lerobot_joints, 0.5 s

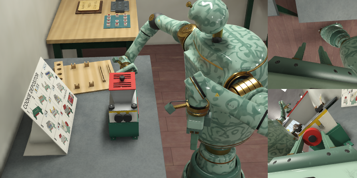R joints 74 84 -120 85 -14 96 -144, 341 -375 117, 26 97 0, 84 -23 -50, 55. L joints 169 78 -134 130 164 -129 65, 312 348 327, -1 1 -100, -52 -85 0, 42. Torso joints 325. Base. Camera 735 1141 1125, -23 -80 -56, -96 29 -2
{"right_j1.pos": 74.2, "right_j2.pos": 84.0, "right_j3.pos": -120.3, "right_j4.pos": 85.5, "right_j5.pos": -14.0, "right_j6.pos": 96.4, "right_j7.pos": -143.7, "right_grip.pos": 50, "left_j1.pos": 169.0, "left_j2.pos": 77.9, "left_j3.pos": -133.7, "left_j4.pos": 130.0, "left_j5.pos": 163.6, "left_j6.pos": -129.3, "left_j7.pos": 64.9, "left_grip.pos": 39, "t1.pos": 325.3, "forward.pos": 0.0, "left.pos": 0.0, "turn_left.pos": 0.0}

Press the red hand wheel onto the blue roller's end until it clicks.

{"right_j1.pos": 73.9, "right_j2.pos": 83.9, "right_j3.pos": -120.1, "right_j4.pos": 84.6, "right_j5.pos": -14.6, "right_j6.pos": 97.5, "right_j7.pos": -144.1, "right_grip.pos": 40, "left_j1.pos": 169.0, "left_j2.pos": 77.8, "left_j3.pos": -133.7, "left_j4.pos": 130.0, "left_j5.pos": 163.6, "left_j6.pos": -129.3, "left_j7.pos": 65.0, "left_grip.pos": 39, "t1.pos": 325.4, "forward.pos": -0.1, "left.pos": -0.2, "turn_left.pos": -0.1}
